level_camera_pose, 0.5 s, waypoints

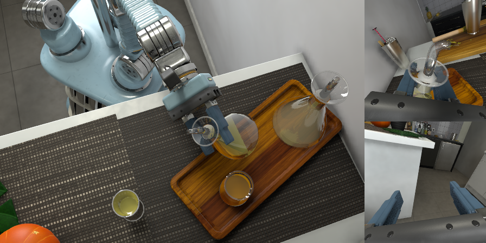R -674 857 625, -3 19 -98, -93 -37 -4, 94. L 65 640 193, 48 21 -85, -78 54 -31, 34. Camera 1788, 0 94 34, 100 0 0
R331714406497519402407463496094 L516660298548521415422554469034

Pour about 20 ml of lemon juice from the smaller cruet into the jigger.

R332714406496519402407463496094 L531658302526523406405524479024
